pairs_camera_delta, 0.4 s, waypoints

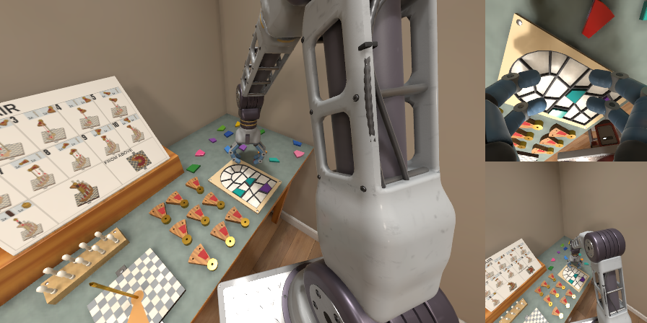R 19 -3 663, -1 82 57, 100 6 -6, 53, tips 19 -36 136, 18 33 134, -18 33 133, -18 -33 133. Base. Head -12 44. Camera 1322, 0 -72 -70

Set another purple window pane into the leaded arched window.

position x=-1 y=-61 z=+80 rotation rx=-0.4 ry=-26.4 rz=-25.1 grip=+1 thumb thumb_x=+0 thumb_y=+1 thumb_z=+0 index index_x=+0 index_y=+2 index_z=+2 middle middle_x=+0 middle_y=+3 middle_z=+2 ring ring_x=+0 ring_y=-2 ring_z=+2 | base forward=+0 left=+0 turn_left=+0.0 | head pan=+0.1 tilt=+0.0
